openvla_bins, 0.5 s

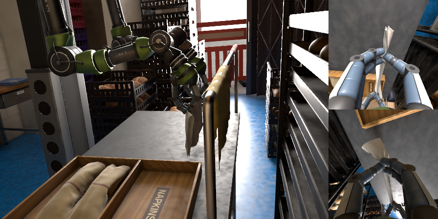R 76 -3 944, 9 95 28, -91 -4 41, 0, tips 0 -8 143, 12 3 145, -12 7 144. L 127 -57 1107, 8 96 28, 97 -2 -23, 0, tips 0 9 144, 12 -5 145, -12 -5 146. Base. Camera 470, -8 -95 -29

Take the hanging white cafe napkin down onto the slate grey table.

119 158 140 125 120 116 0 128 128 128 128 128 128 128 128 128 119 158 141 126 136 121 1 128 128 128 128 128 128 128 128 128 128 128 128
